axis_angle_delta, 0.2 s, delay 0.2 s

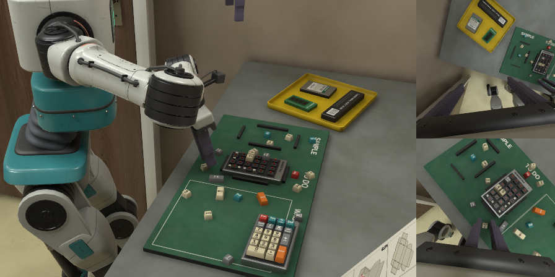R 352 -177 844, 25 7 -97, 27 -96 0, 24. L 480 180 1100, 0 0 -100, 0 -100 0, 128. Base. Camera 182 -1251 1580, 13 84 -53, 99 -15 1

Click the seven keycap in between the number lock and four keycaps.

right position: 0.0 0.0 -0.8; rotation: -0.03 0.00 -1.00 0.5; gripper: 0.8
left position: 0.0 0.0 0.0
base: 0.0 0.0 0.0
